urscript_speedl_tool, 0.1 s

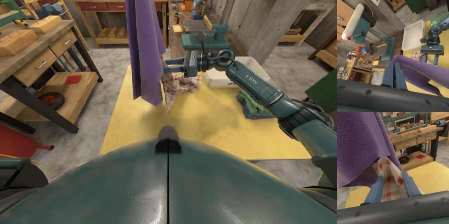R -5 266 422, -96 22 20, 20 0 98, 42. L -90 -48 395, 64 47 61, 1 79 -61, 3. Base. Head 0 54. Camera 1323, 0 81 58, 100 0 0

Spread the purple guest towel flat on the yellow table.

speedl(in_tool([0.000, 0.000, 0.000, 0.00, 0.00, 0.00]), a=5) # right
rq_move(180) # right
speedl(in_tool([0.000, 0.000, 0.000, 0.00, 0.00, 0.00]), a=5) # left
rq_move(254) # left
set_base([0.000, 0.000, 0.00])
set_head([0.00, 0.00])
